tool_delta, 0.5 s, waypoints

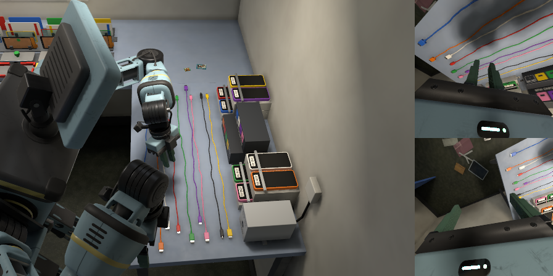R -75 802 414, 0 100 0, 7 0 100, 110. L -58 1050 828, 21 97 -14, 59 -1 81, 21. Base. Camera 1184, 5 74 67, 100 -7 0

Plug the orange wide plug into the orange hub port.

R500500500 L422362572518500567500 B500500500
